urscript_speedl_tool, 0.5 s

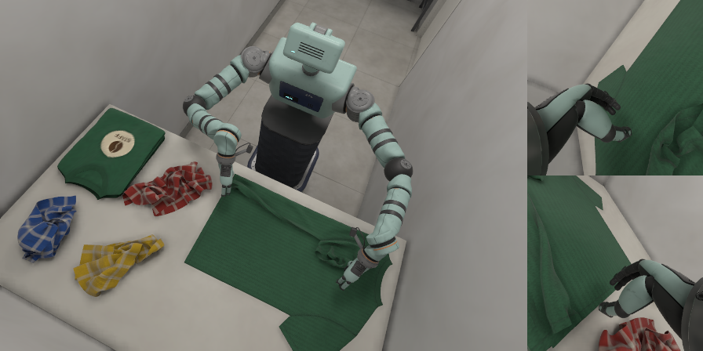R -33 981 440, 0 100 0, -9 0 -100, 34, tips 13 16 104, 18 63 105, 4 63 105. L 366 988 136, 0 100 0, 57 0 82, 35, tips 13 -16 104, 18 -63 105, 4 -63 105. Base. Camera 1898, 9 89 45, 99 -10 0

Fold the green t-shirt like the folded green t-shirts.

speedl(in_tool([0.026, -0.069, 0.057, 0.00, -0.01, 0.11]), a=5) # right
rq_move(204) # right
set_thumb([0.003, 0.024, -0.006]) # right
set_index([0.000, -0.018, -0.004]) # right
set_middle([0.000, -0.008, -0.002]) # right
speedl(in_tool([0.026, 0.077, 0.051, 0.00, 0.00, 0.00]), a=5) # left
rq_move(181) # left
set_thumb([0.000, -0.011, -0.002]) # left
set_index([0.000, 0.011, -0.002]) # left
set_middle([0.000, 0.006, -0.002]) # left
set_base([0.000, 0.000, 0.000])
